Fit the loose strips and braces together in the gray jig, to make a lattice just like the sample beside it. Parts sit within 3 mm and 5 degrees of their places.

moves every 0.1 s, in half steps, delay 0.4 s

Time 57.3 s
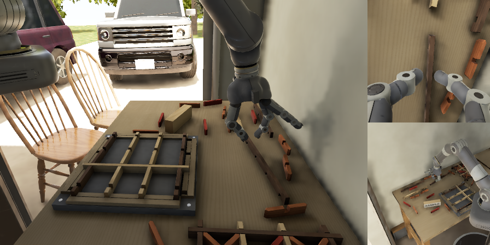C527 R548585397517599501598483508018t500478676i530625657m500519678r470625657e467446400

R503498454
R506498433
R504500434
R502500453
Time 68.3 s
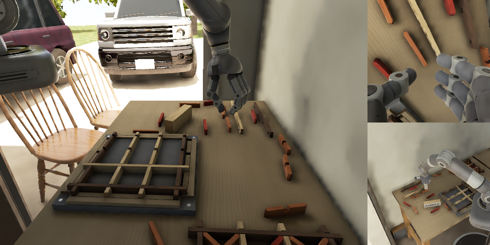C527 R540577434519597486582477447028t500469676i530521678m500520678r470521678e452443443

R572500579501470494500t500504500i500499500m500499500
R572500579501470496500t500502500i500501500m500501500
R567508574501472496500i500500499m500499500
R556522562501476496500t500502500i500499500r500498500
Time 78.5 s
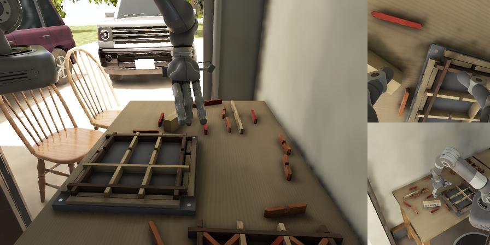C527 R500577420502599485521485403105t500430676i530620661m500558678r470625657e438431446

R546500552502468500500t500510500m500488500
R547498549502468500500t500510500m500488500
R546500552502468500500t500509500m500488500
R546500552502468500500t500511500m500488500
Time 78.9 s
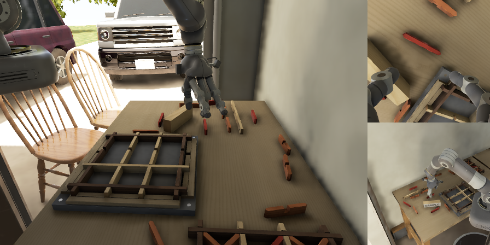C527 R510577432505599487545486412082t500439676i530620661m500544678r470625657e441434447

R543500550502466502500t500512500m500488500
R545500550502466502500t500512500m500495500
R547500549502468500500t500512500m500495500
R546500552502468500500t500512500
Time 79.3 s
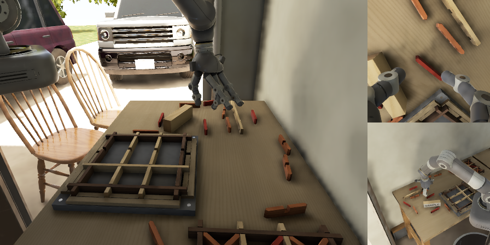C527 R521577444508599490566487426057t500450676i530620661m500530678r470625657e445439447

R544500552502468502500t500513500
R546498552502468502500t500513500
R547500549502468500500t500502499i500504496m500496499r500499501
R545500550502468500500t500501500i500505496m500499500r500500501
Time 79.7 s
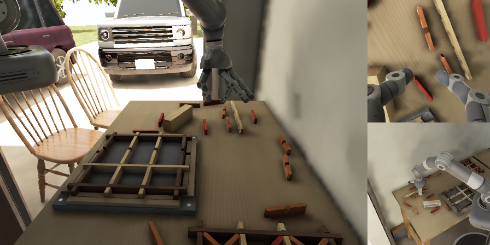C527 R531577455509599493583489446035t500463676i530620661m500521678r470625657e450444447

R544500552502468500500t500502499m500498499
R543506548502470500500t500506499i500503497m500495498r500497502
R537516541502472502500t500509497i500497502m500490496r500493506
R527524529502480500500t500503500i500503497m500503501r500501499
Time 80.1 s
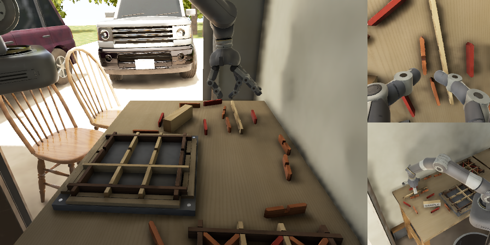C527 R541577467509600496594490468022t500474676i530620661m500518678r470624657e455452447

R518528517502490500500i500505496
R508524509500496500500i500505495
R502518502i500505496
R498510500i500503497
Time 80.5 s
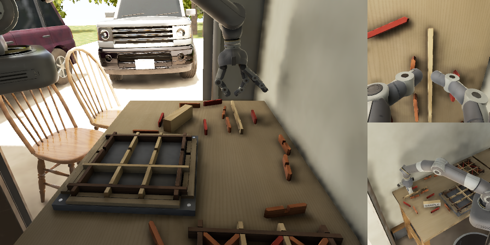C527 R550580477508600499599492490010t500479674i530617663m500512675r470621660e461463447

R498502500
hold
hold
R499500484
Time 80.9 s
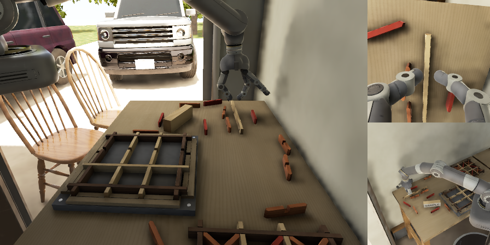C527 R552584478508600499599492493018t500478675i530623658m500519678r470624657e464470448

R498500464
R498498441
R495498429502500500500
R496498442
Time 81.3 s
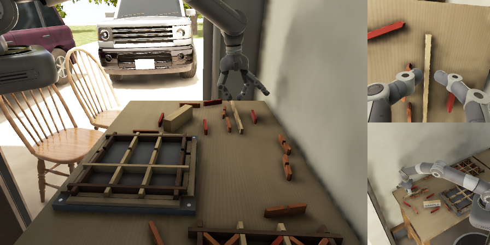C527 R551584478508600499599492493018t500478675i530624657m500519678r470624657e464470448

R496500462
R499502484
R499500496
hold
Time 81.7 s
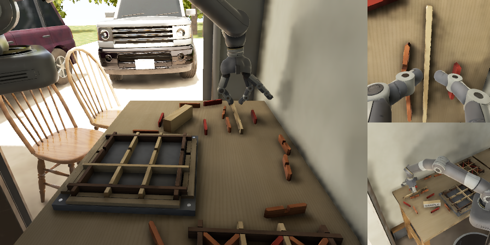C527 R551584465509600500599491493018t500478675i530624657m500519678r470624657e464464442

hold
R500512492t500499500m500499500
R501526484t500502499i500497502m500495498r500498502
R499536486t500502500i500501500m500499500r500501500
R499538494i500499501m500497499r500498502
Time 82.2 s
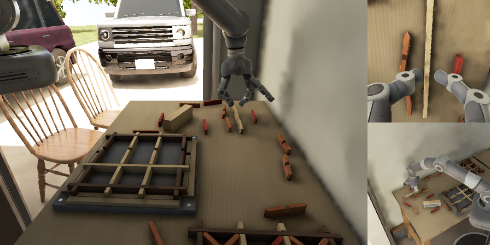C527 R550584462509600500599491493018t500478675i530624657m500519678r470624657e465461440

R500530500t500502500i500496504m500497499r500495504
R500518500t500502501i500501500m500498501r500500499
R500510498t500504501m500497501
Rr500507494
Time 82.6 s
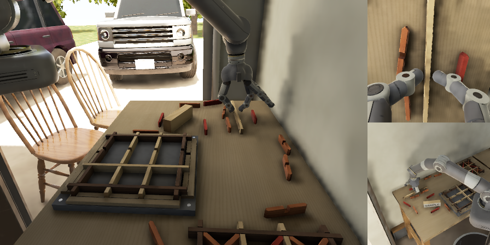C527 R550590459508600500599492493015t500479675i530624657m500517677r470625657e466464439

Rt500505500m500495500
Rt500506500m500499500
Rt500503499i500499501m500496498r500501498
Rt500503498i500495505m500494497r500497503
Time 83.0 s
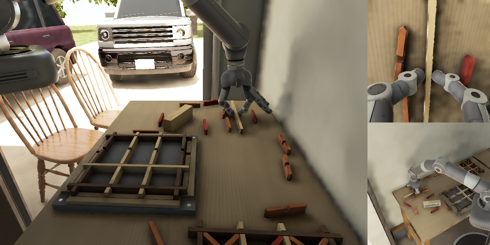C527 R550594459508600500599492493010t500482676i530624658m500515678r470619662e467467439

R500498500t500504498i500493506m500491497r500495505
R500482500r500496503
R498460498500498500500i500496503m500493498r500496503
R487430488500492500500
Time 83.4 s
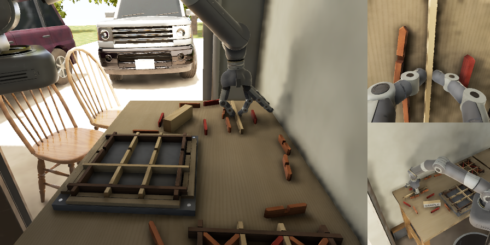C527 R550594459509600500599491493007t500484677i530624658m500514678r470623659e467467439

R470414476500484500500
R445436452498472500500i500502498r500502498
R422472431498458500500
R410494423500452502500
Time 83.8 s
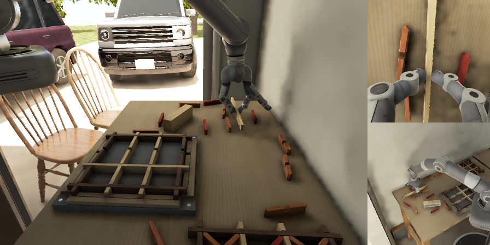C527 R550588459509600500599491495006t500484676i530614666m500513678r470614666e466464439

R410498421500452502500
R410500423498450502500
R411500425498450502500
R408500423500452502500
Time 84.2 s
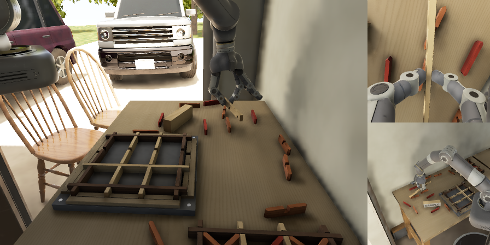C527 R536577447509600502597490520006t500484676i530610669m500513678r470610669e459444431

R410500421500452502500
R410500421500452502500
R410500423498452502500
R410500423498452502500
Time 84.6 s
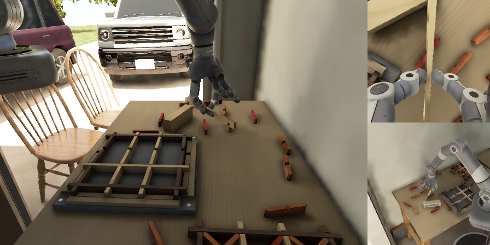C527 R516577430508600505583491556006t500484676i530609669m500513678r470610669e453431415

R412500423500452502500
R412500423500452502500
R412502424500452502500
R418508431498456502500
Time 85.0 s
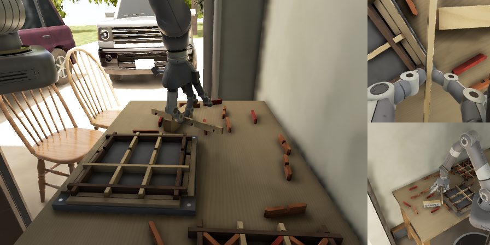C527 R495577413506600507556491582006t500484676i530609669m500513678r470610669e446422399

R432518441498464502500
R460526464500478502500
R483528485500492502500
R495518497498498500500
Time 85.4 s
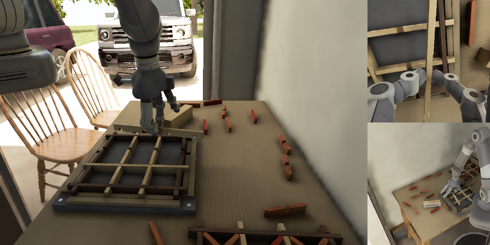C527 R475577396502600509522491597006t500484676i530609669m500513678r470610669e437418382

hold
hold
hold
R504506499500500502500
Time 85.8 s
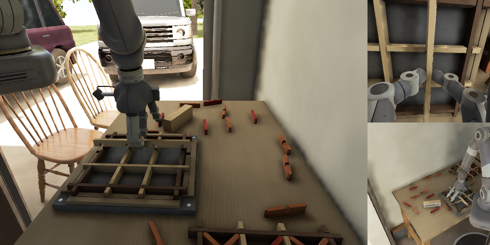C527 R467583389500600509508491599006t500484676i530609669m500513678r470610669e437420374

R504512499502500502500
R502514498
R502514498
R500514500
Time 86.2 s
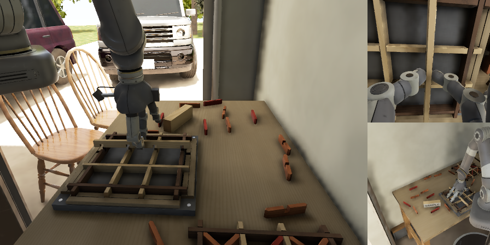C527 R468583389500600509507491599006t500484676i530609669m500513678r470610669e438420375

R500510500
R496506501
R494504501
R496504501
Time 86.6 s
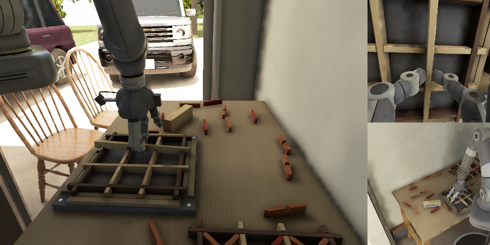C527 R468586389500600510507490599006t500484676i530609669m500513678r470610669e441423373

R500506500
R502508500
R502508500t500503499i500505497m500494498r500505497
Rt500501500i500502499m500498500r500502499
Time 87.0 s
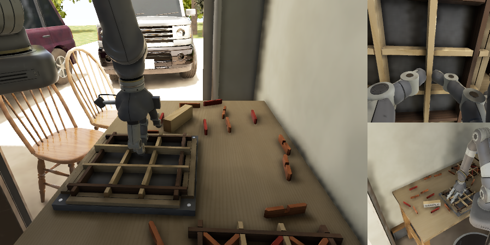C527 R467588389500600510507490599006t500484676i530609669m500513678r470610669e442424374

R500502500t500499500i500499500m500501500r500499500
Rt500498500i500498501m500502500r500498501
Rt500496500i500498501m500503500r500498502
Rt500495500i500497502m500504500r500497502
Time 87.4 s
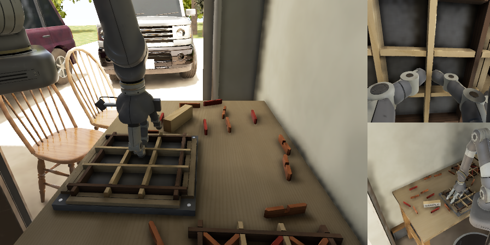C527 R468589389500600510507490599006t500484676i530611668m500513678r470611668e444425374

Ri500506496m500504499r500506496
Ri500512491r500512491
Ri500513490r500512491
R500492500t500500499i500510492r500508493
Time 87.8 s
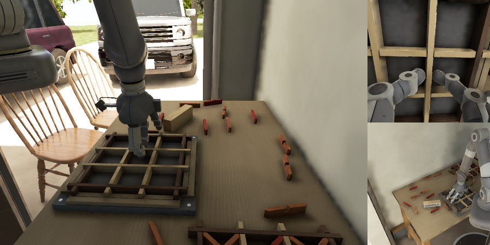C527 R468590389500600510507490599010t500482676i530609669m500516679r470610669e444425374

R500476500i500506495r500506495
R510456492
R534440478500498500500r500505496
R561446460500494500500
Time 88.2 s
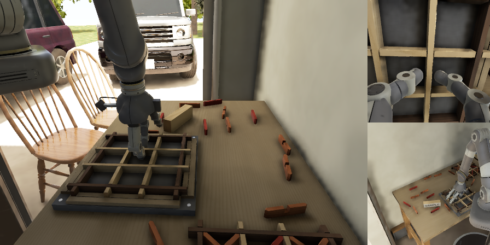C527 R468589389500600510507490599018t500478676i530620661m500519678r470620662e444425374

R585472445500492502500
R597494439500492502500i500500499
R601502436500494500500
R599500436500494498500i500501499
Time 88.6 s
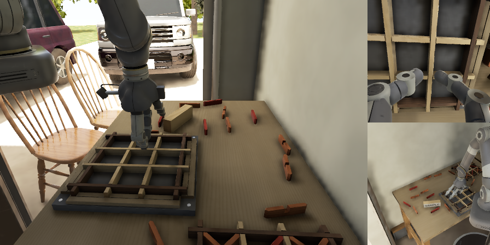C527 R473579385500600509506491599018t500479676i530624657m500520678r470624658e436420372

R599500436500492498500i500503497
R599500438498492498500i500503497
R601500436498492498500i500505496
R599500436500492498500i500503497
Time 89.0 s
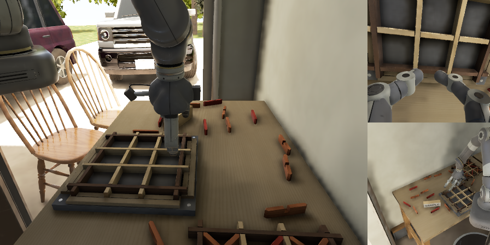C527 R494577372499600510501490600018t500479676i530621661m500520678r470625657e439425364

R599500436500494498500
R599500438498494498500i500504496
R598500440498492498500i500503497
R592506442497492497500
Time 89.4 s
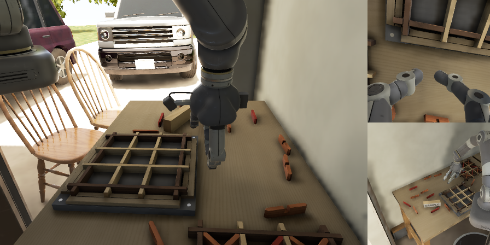C527 R517577357498600509494491599018t500479676i530621660m500520678r470625657e447436357

R581520448497494497500
R561532460i500503497
R532536479500498498500
R511526494i500503497
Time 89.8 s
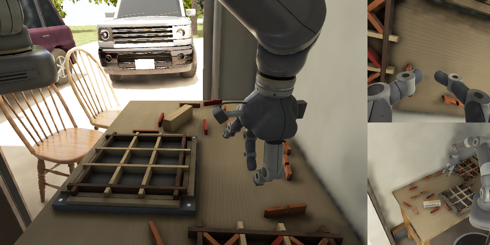C527 R538577343498600509488491599018t500479676i530620661m500520678r470625657e457452353

R502512500i500503497
Ri500503497
R500500500
Ri500505496
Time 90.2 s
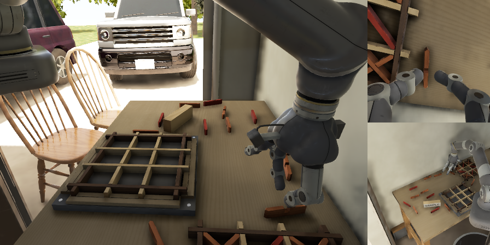C527 R549584337497600509485490598018t500479676i530618663m500519678r470625657e465470352

hold
Rt500501500i500509492m500499500
R506510501t500502500i500505496m500496499r500498502
R513522501t500501500i500504496m500499500r500500499
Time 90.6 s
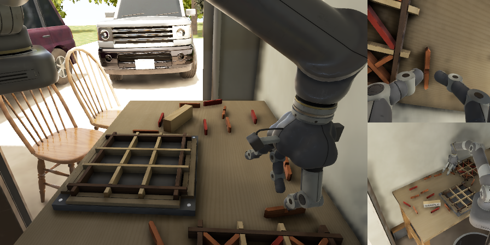C527 R549585336498600509485491599018t500479676i530616665m500520678r470625657e465471352

R513534503t500502499i500502498m500497499r500499501
R507540503t500500501i500502498m500501500r500501499
R502532502m500501501r500504497
R500518500t500501501m500499501r500502498
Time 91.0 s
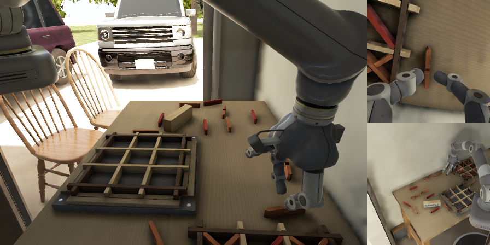C527 R550586336499600509486491599015t500480676i530622659m500518678r470624657e465472352

R498510500t500505500m500496501
R500504498t500506500m500495500
Rt500506500m500494500
R500500500t500506500m500494500
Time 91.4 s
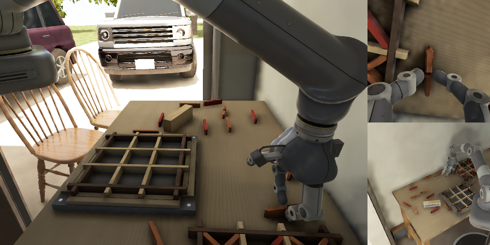C527 R552594337498600509485491599015t500480676i530624657m500518678r470624658e468479353

Rt500502499m500498499
Rt500504498i500497503m500494497r500496503
Rt500503498i500493506r500493506
R500484500t500505498m500492497r500492506
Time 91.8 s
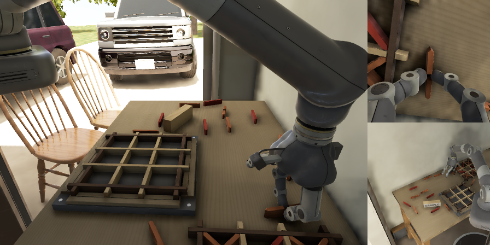C527 R551595337498600509485491599006t500485676i530624657m500514679r470624657e468480353

R498464500500502500500i500495504r500492506
R487434505500506498500i500495504r500492506
R470414511500512498500i500495504r500493505
R446430517500522498500
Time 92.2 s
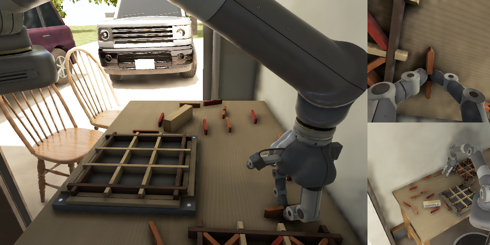C527 R551595337498600509485491599004t500486676i530622660m500513678r470621660e468480353

R427470522502532500500
R418492526502536500500
R408496528502538498500
R399496534501542496500
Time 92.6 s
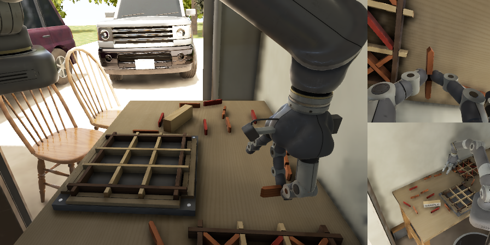C527 R547579338501600508493492599004t500486676i530614666m500513678r470611668e463466353

R389498536500546498500
R385500539500548498500
R385502539500548498500
R385502539500548498500
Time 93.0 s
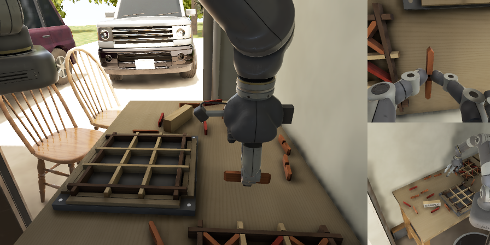C527 R528577344506600508521491597004t500486676i530613667m500513678r470609669e452446353

R391506535500544498500
R402514531500540498500
R435522522500526500500
R471526510498512502500
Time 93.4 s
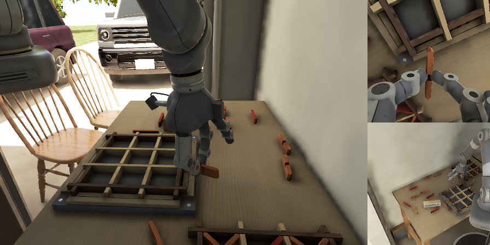C527 R503577352511599504555491583004t500486676i530613667m500513678r470609669e441429360

R492520502
hold
hold
R500504500502500500500
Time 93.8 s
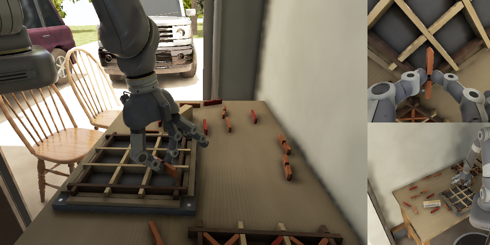C527 R485580358514599500574490566004t500486676i530613667m500513678r470609669e436421368

R500512500504500501500
R500514498
R500512500
R497506505
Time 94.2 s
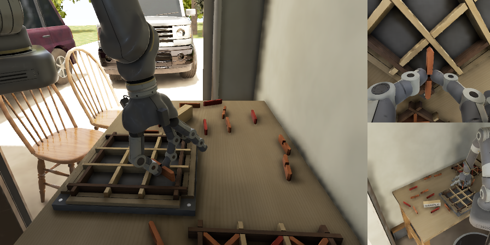C527 R484582358513599500575491566004t500486676i530613667m500513678r470609669e438423369

R495502505
R498502502505500503500
R502504500508500507500
R502506498508500509500
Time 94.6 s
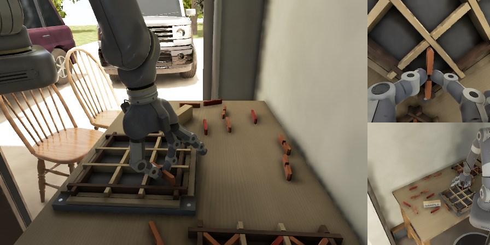C527 R484585358512599501575490566004t500486676i530613667m500513678r470609669e440425366

R502506500508500507500
R502508498505500503500
R502512498
R500516498
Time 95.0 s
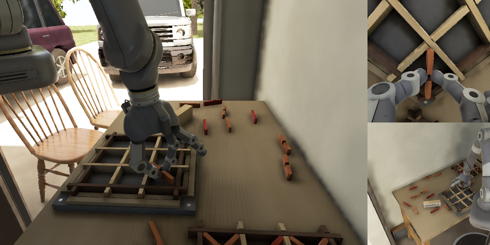C527 R484586359509599505575490565004t500486676i530613667m500513678r470609669e440426364

R500514500t500503499m500495498r500499501
R500508500t500501500m500498500r500499500
R500504500t500499500m500501500r500500499
Rt500498500m500502500r500501499
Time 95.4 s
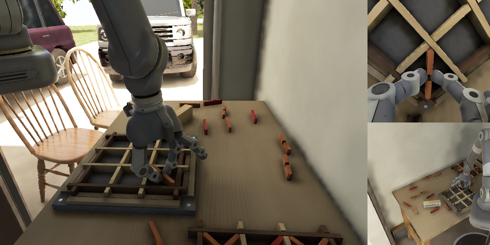C527 R484588358507599508575490565004t500486676i530613667m500513678r470609669e441429360

Rt500496500m500503500
Rt500495500m500504500r500501500
Rt500495500i500506496m500504500r500507495
Ri500509493r500510493
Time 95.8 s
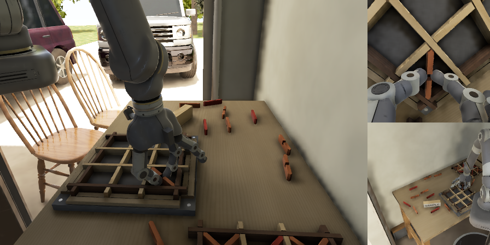C527 R484590358507599508575490565006t500485676i530613667m500514679r470608669e442430359

Rr500511492
R500494500i500505495m500501499r500509493
R500476500i500504496
R498456488500502500500i500504496r500503497
R498438460500508500500i500503497m500501500r500502498
